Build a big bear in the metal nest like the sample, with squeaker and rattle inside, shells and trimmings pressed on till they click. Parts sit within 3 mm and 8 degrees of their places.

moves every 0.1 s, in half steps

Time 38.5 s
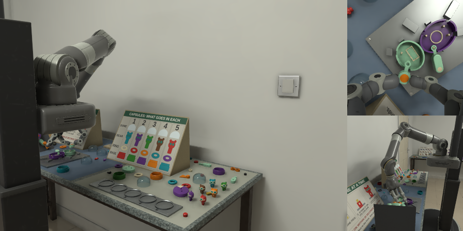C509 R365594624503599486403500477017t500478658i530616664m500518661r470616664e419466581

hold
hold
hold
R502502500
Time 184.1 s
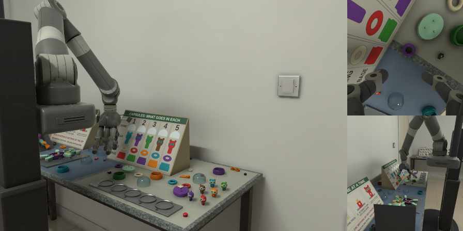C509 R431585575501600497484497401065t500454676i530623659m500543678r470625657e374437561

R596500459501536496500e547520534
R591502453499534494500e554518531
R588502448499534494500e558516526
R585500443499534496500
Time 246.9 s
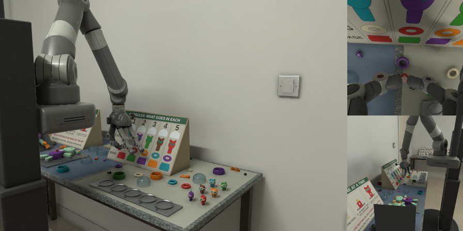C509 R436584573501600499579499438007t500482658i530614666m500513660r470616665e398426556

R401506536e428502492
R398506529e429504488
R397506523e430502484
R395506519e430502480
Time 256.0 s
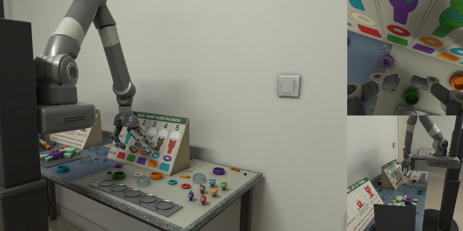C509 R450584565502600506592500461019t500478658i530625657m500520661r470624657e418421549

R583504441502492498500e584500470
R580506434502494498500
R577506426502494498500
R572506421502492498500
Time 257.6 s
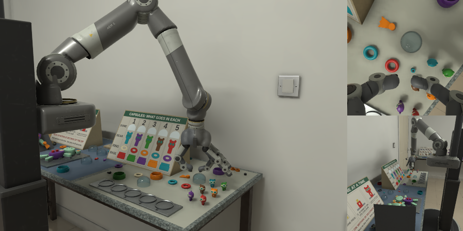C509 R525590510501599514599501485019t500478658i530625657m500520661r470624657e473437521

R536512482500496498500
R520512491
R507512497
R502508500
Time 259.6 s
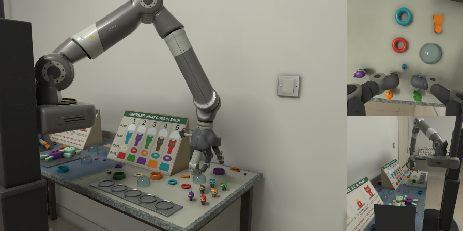C509 R528591508495600508549495587019t500478658i530625657m500520661r470624657e478439510

R500498502500446498500
R500496500500446498500
R500498500501446496500
R500500500503446496500
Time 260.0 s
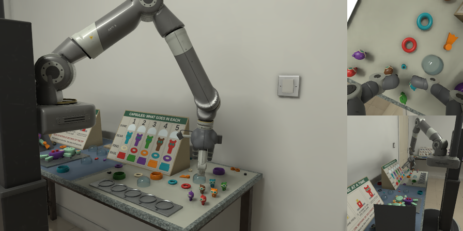C509 R528590508495600507508494599019t500478658i530625657m500520661r470624657e478438507

R500498500503446496500
R500498500502446498500
R500498502502446498500
R500500502502446498500
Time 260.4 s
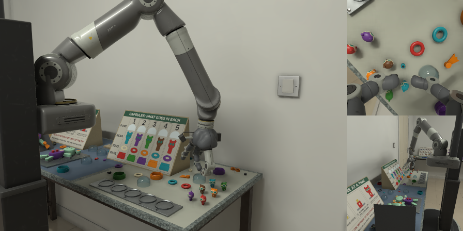C509 R528590508494600506470492595019t500478658i530625657m500520661r470624657e479438501

R500498500502446498500
R500498500504446499500
R500500500504446499500
R500500500504448499500
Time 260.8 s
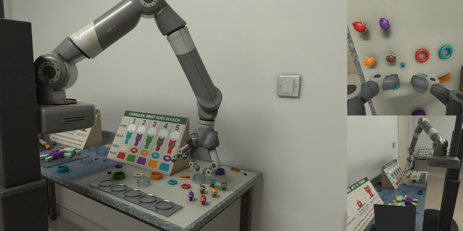C509 R528590508492600506429490570019t500478658i530625657m500520661r470624657e480438496

R500500502502454500500
R500502500502462500500
R500506500502472500500e505506497
R500510500502482500500
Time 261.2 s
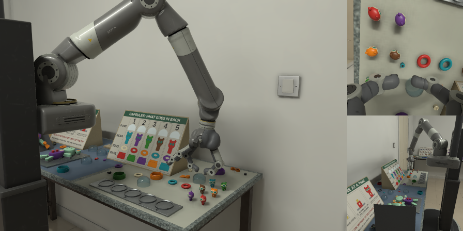C509 R528590508491599505413489549019t500478658i530625657m500520661r470624657e481439493

R500512502500490500500
R500512500
hold
R500502500
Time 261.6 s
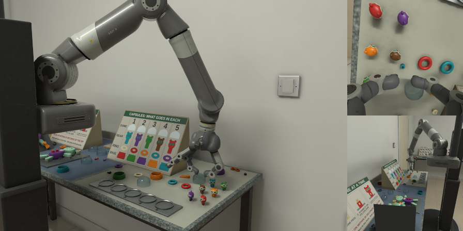C509 R528593508491599505412489546019t500478658i530625657m500520661r470624657e482441493

hold
hold
R498514500
R498530500
R500540500
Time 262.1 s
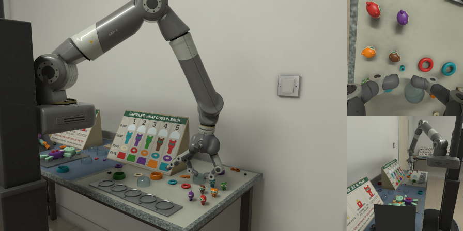C509 R528596508490599505412489546019t500478658i530625657m500520661r470624657e484443493

R500540500
R498536500
R500526500
R500518500
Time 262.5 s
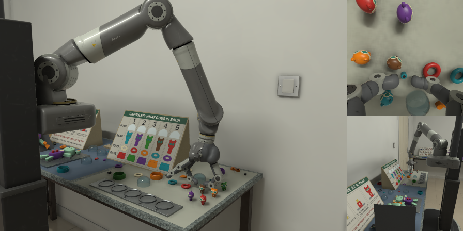C509 R528604508490599505412489546019t500478658i530625657m500520661r470624657e487449494

R500510500
hold
hold
Rt500505500m500495499
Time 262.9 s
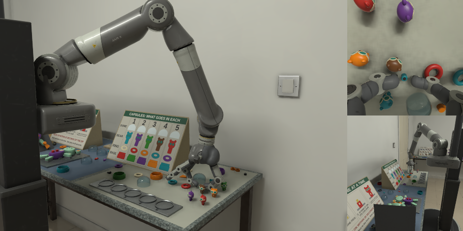C509 R528605508491599505412489546019t500478658i530625657m500520661r470624657e488450494

Rt500506500
Rm500495500
Rt500504500m500495500
Rt500503500m500495500
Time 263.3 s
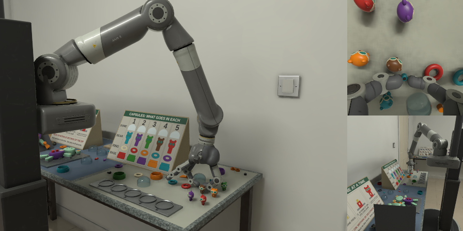C509 R528605508491599505412489546007t500484658i530625657m500514660r470624657e488450494

Rt500503500m500495500
Rt500504500m500495500
Rt500500499i500498502m500498498r500499502
Ri500496504r500496504
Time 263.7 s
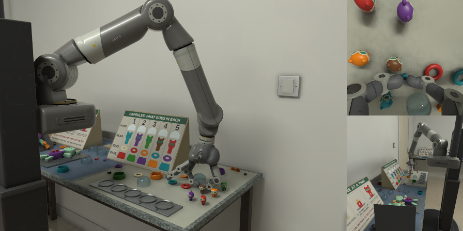C509 R528605508491599505412490546004t500485659i530624657m500512661r470624657e488450494

R500500500i500495504r500495505
R500496500i500494505r500494505
R500494500i500495504m500498500r500498502
R500492500
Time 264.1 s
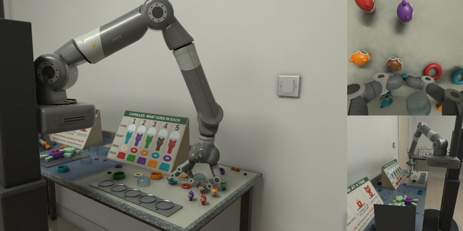C509 R528604508491599505412489546005t500484658i530617663m500512660r470619662e487450494

R500486500i500498502r500499500
R500480500t500502499r500499500
R500476500
R498476500i500501499r500498502
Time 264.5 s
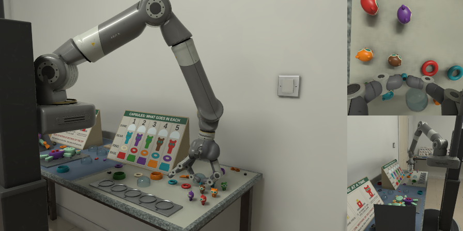C509 R528600508491599505412490546005t500484658i530616664m500512660r470618662e486447493

R498480500
R500486500
Ri500499501
R500498500i500498501r500500499
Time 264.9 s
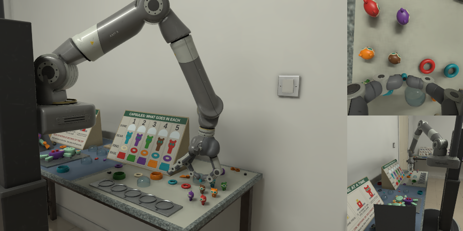C509 R528597508491599505412490546005t500484658i530617663m500512660r470616664e484444493

hold
Rr500500499
R500498500
R493490503
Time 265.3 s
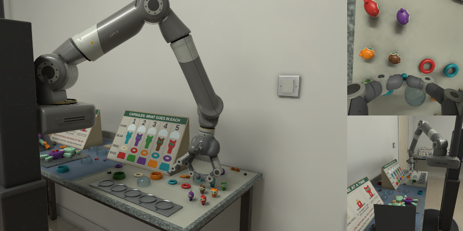C509 R528597508491599505412489546005t500484658i530615664m500512660r470615664e484444493

R484484511
R465482525
R447486536
R429490547
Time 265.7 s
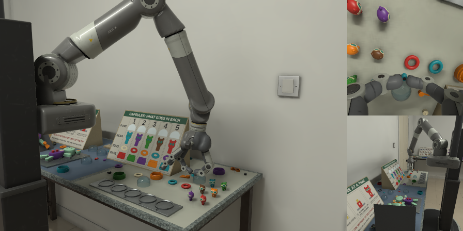C509 R521593513491599505412490546005t500484658i530615664m500512660r470615664e480439496

R415494557e471468542
R411496560e470470548
R411496560e470474546
R411496560e470478546
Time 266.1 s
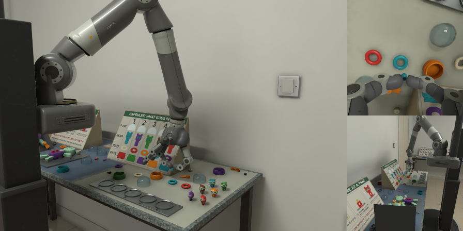C509 R499592528491600505412490546005t500484658i530615664m500512660r470615664e473432506

R411498560e470482548
R412498564e469484550
R416498567e469488554
R419498570502500500500e466490557
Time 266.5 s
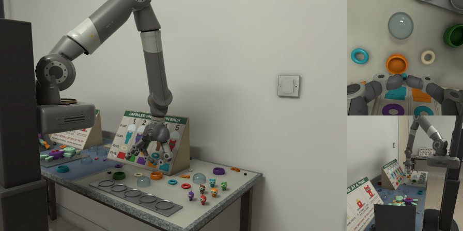C509 R479592542491599505412490546005t500484658i530615664m500512660r470615664e466429518

R421498572
R421498574
R419498573
R417498569
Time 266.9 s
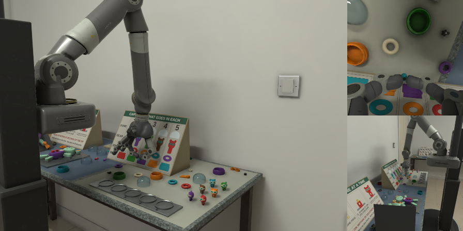C509 R464592557491599505412490547005t500484658i530615664m500512660r470615664e456427531

R416498565
R413496560
R409496556
R404498551
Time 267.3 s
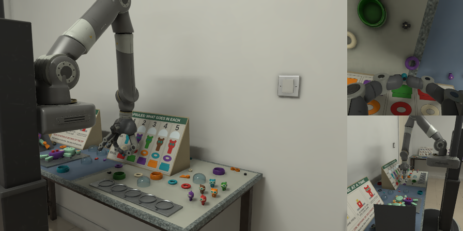C509 R441591572491599505412490547005t500484658i530615664m500512660r470615664e443426543

R403498546
R401498544
R401498544
R405498547
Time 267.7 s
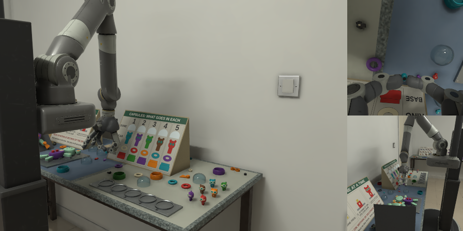C509 R419591582491599505412490547005t500484658i530615664m500512660r470615664e427426552

R406498551
R407498555e414506526
R409498558
R409496560
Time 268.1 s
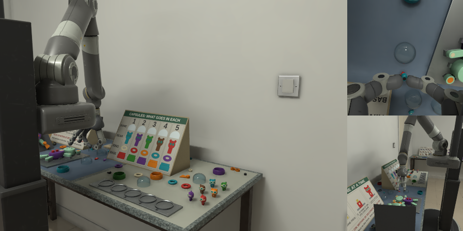C509 R398590594491599505412490547005t500484658i530615664m500512660r470615664e408428558

R411496558
R411498558
R413500558
R422500552
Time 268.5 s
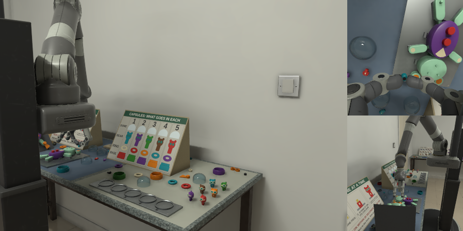C509 R378590607491599505412490546005t500484658i530615664m500512660r470615664e390431561

R438500542
R452500532
R466502523
R482506513
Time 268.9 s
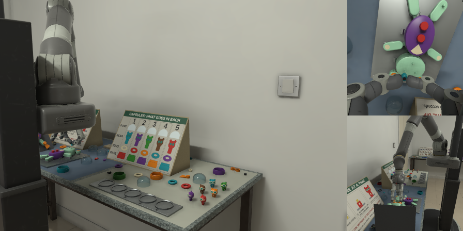C509 R369590614491599505412490546005t500484658i530615664m500512660r470615664e382435562

R495508503
R502506500
hold
hold
hold
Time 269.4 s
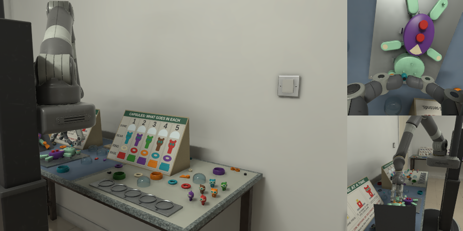C509 R368592614491599505412489546005t500484658i530615664m500512660r470615664e382436563

R500500498
R498502498e492502499
R498504498
R499504496
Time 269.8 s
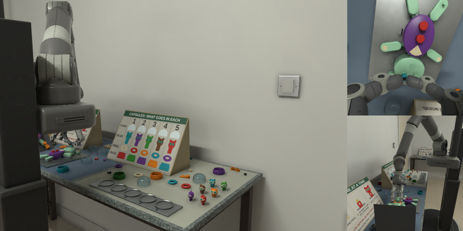C509 R368592614491599505412489546005t500484658i530615664m500512660r470615664e381436563

R500504498
R500504500
R500506500
R500508500
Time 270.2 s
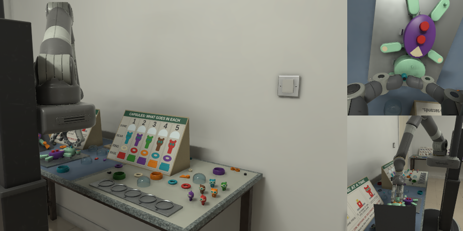C509 R368593613491599505412489546005t500484658i530615664m500512660r470615664e381437563

R500506500
R500506500
hold
hold
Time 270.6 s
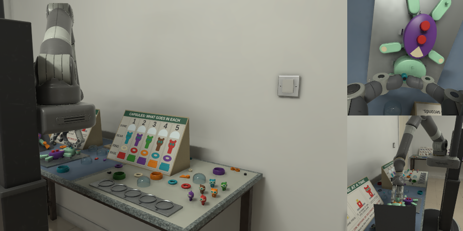C509 R368594613491599505412489546005t500484658i530615664m500512660r470615664e381438564

R500500498t500501500m500498499
Rm500499500
Rt500499500m500501500
Rt500497500m500502500
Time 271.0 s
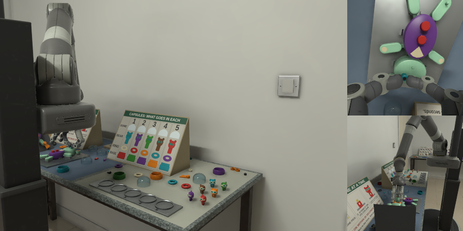C509 R368594613491599505412489546005t500483658i530615664m500512660r470615664e381438564

Rt500496500m500504500
Rt500495500i500503498m500507500r500503498
Rt500497500i500506496r500506496
Ri500507495r500506496
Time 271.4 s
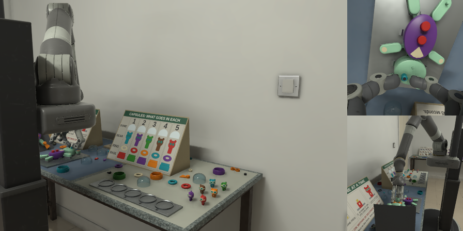C509 R368594613491599505412489546016t500479658i530620661m500519660r470620661e381438564

Ri500505496r500505496
Ri500503497r500503497
R500498500498500498500r500503498
R500492500493500491500i500502498
R498486502491500484500i500504496
